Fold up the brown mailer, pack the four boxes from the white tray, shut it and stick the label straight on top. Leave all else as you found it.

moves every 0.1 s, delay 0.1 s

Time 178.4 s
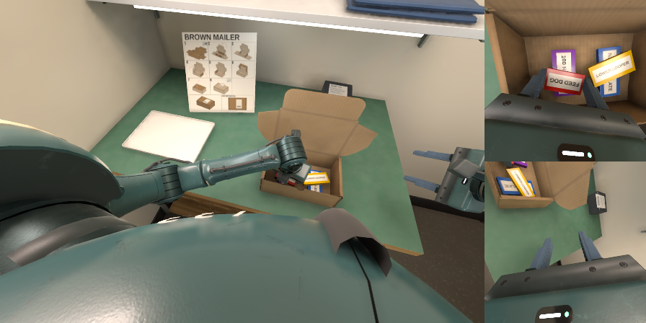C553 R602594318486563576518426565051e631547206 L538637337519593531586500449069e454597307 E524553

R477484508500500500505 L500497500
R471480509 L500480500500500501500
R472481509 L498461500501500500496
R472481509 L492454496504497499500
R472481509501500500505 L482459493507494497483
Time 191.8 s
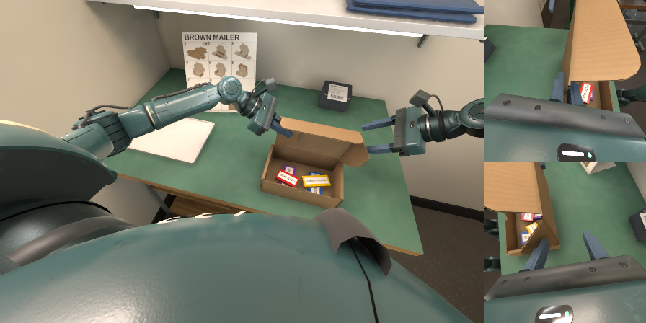C553 R581601344437568538530476592061e617565249 L537604353583553483470517406008e426573323 E524553

R465504500496490515483e485509517
R472502503499493513500
R480501505501497510481
R486500505501499507500
R489500505501500504481
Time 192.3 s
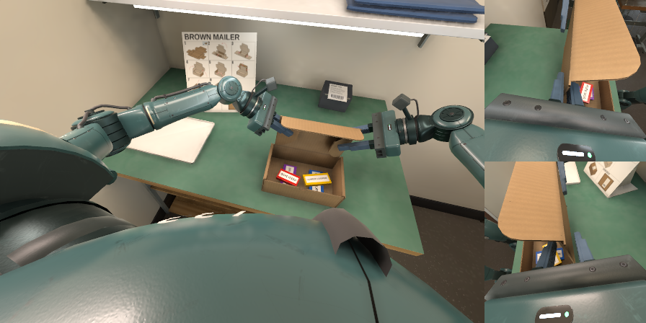C553 R568602345421554530524483596031e612569254 L537603354584553485472518406008e426573323 E524553

R492500505
R494500505500500500487
R497500504500500500500
R497499503500500500495
R498499502500501500495
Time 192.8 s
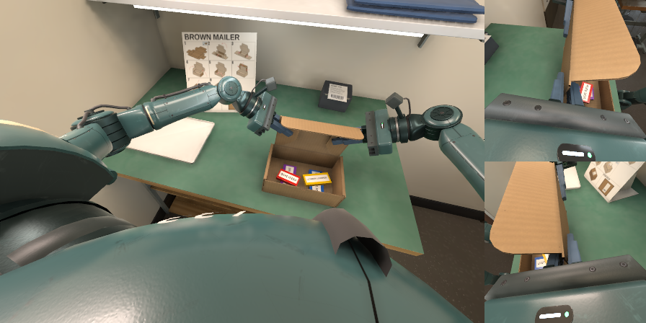C553 R565602347420552529524483596010e609570256 L537603354584553486473518405008e426573323 E524553

R498499502500501500495
R498500501
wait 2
R500500502501499500510 L501500497500499499510
R502500502501498500523 L499500496500497499524
R506501497500499500500 L494501496500498500500
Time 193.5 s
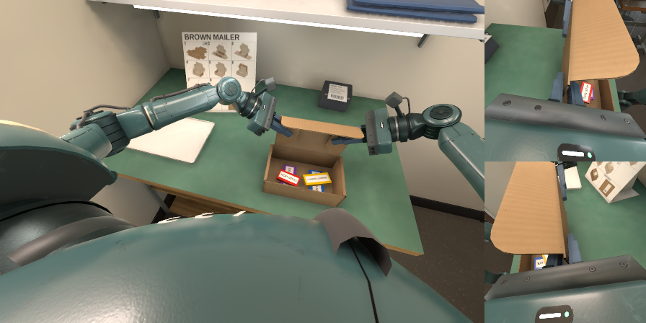C553 R565602347419552528522483596016e609570257 L537603353584552487474518405015e426573323 E524553

R511501492499500499527 L487502496500499501529e487494498
R519502490499502495500 L480502500502498505500
R526501491499504489519 L473500504504496510521
R534499494500507486500 L467498510507493513500
R537498495502511486500e521485479 L465493515509492513504
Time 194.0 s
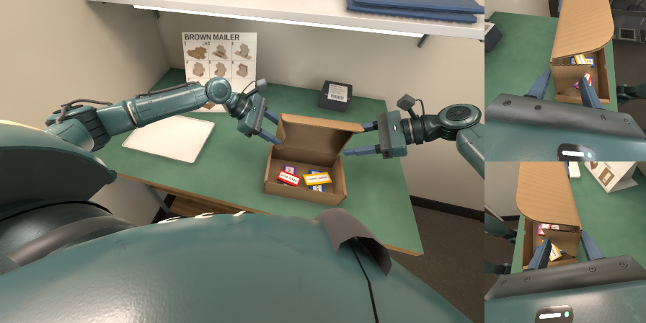C553 R575602343426561530523481596058e612568253 L527604353579561493477519405058e418569322 E524553

R525502488500517491500e522492466 L475472511507494513500
R510506478497523498500e521498456 L490450504503498513500
R502508472496526502500 L508443497502500514500
R501508471496527503496 L523450493502500515500
R500508472496527503500 L538466489502500515503
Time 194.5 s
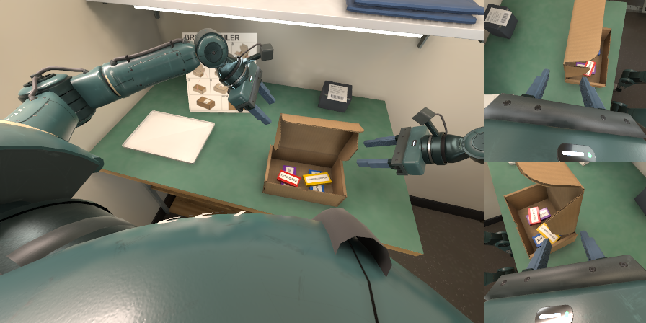C553 R584605332450568553559482579055e625564230 L523582356560580505478523405059e420553329 E524553

R499508474496526503500 L548481487501500512500
R496507481496526503500 L548494488501500507500
R492507487496526504500 L542502489501500503500
R489506492496527504500 L539505490
R489506493496527503497 L536506491e533497502
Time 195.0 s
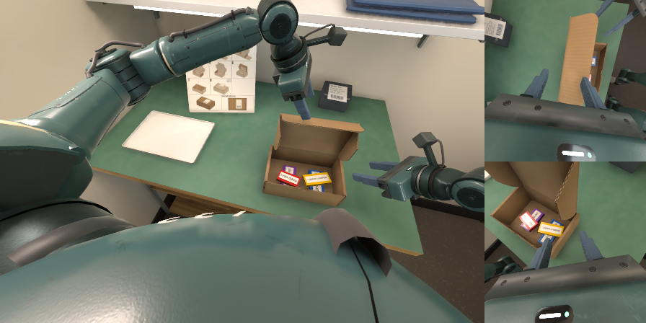C553 R581608323471570566587490548054e627562219 L544578350550587506475521405062e443549336 E524553

R488505494496527503500 L523504494e520497501
R488505494496527503500 L508501498
R488505494496527502500
R488507493496527502497
R490511494497525503500
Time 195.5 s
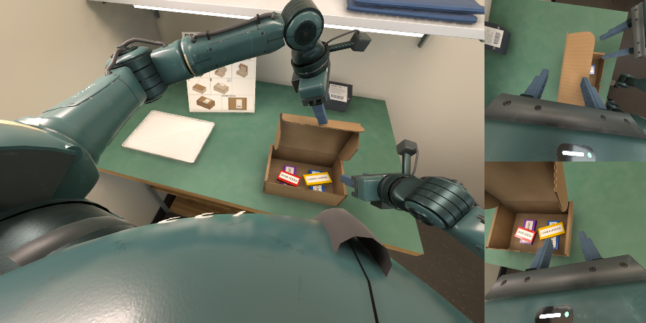C553 R574611319500574567600497502048e621574223 L552579348550586506475521406062e452548336 E524553

R491515496498520502497
R496520501498512501500
R500522506499504500491
R502523510
R502522511500500500490e496503504
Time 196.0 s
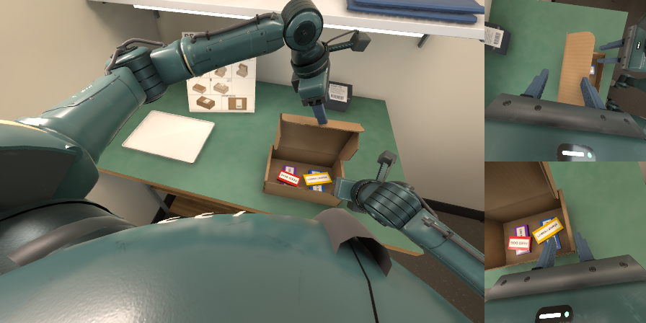C553 R572620320514577563598500478036e613584229 L552579348550586506475521406062e451548336 E524553

R502521513
R502520513500499500473
R501514508
hold
R500500500
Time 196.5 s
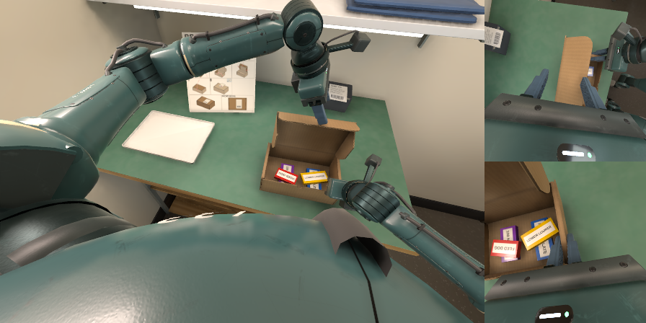C553 R573629325514577563598500478009e610586231 L552579348550586506475521406062e451549336 E524553

hold
hold
L498509501499499500500
L496519501498498500496
L494524500497498501500
R500500500500500500500 L495523498497499501492
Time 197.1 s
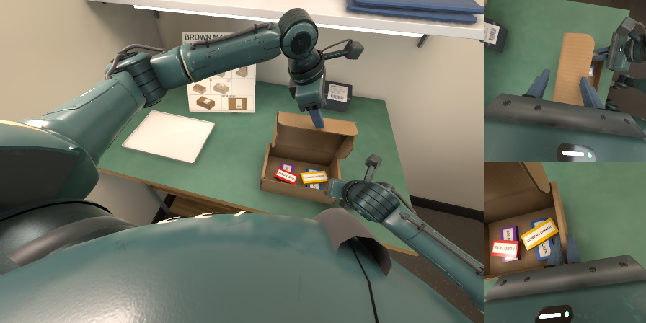C553 R573629325514577563598500478009e610586231 L551585348550587505477519405058e450552336 E524553

L496522493497500501500
L496520488497500501491
L496519485
L496519484499500501500
L496519485
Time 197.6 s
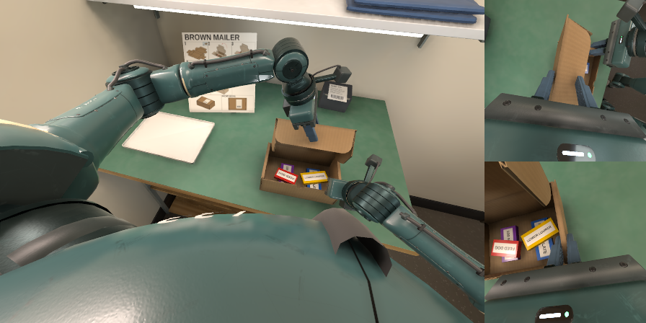C553 R573629325514577563598500478009e610586231 L549595342549587501477514404042e447557334 E524553

L496520486500500500505
L496522487502500500500
L497524488504500500503
L497524490507500499500
L497521492509499498497
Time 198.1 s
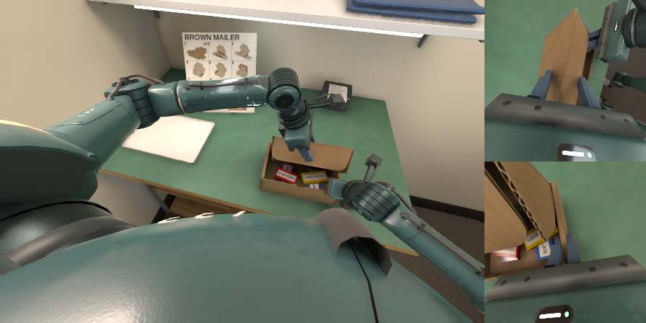C553 R573629325514577563598500478009e610586232 L547603335550587504477518404050e445562333 E524553

L498515496507499499500
R500500500500500500500
hold
hold
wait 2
R500500500500500500515
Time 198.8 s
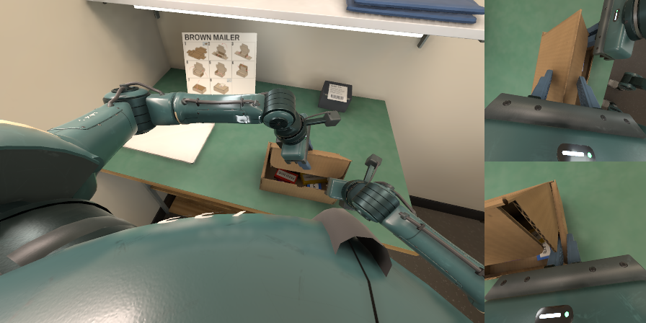C553 R573629325514577563598500478009e610586232 L546607332552585511478526406048e443565332 E524553

hold
hold
R501500500 L500502501500500501500
R500494495
R497482485
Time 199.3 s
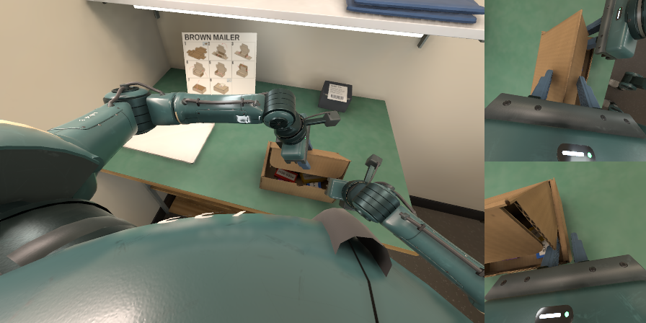C553 R573629325514577563598500478024e610586231 L546607333551585511478526406047e443565332 E524553

R500474480500500500504 L500505500503500500500
R507472480 L499511498509500498500
R519475485500500500503 L499515496514500497500
R532478492 L499516495516500497500
R540482497 L499516496515499497503
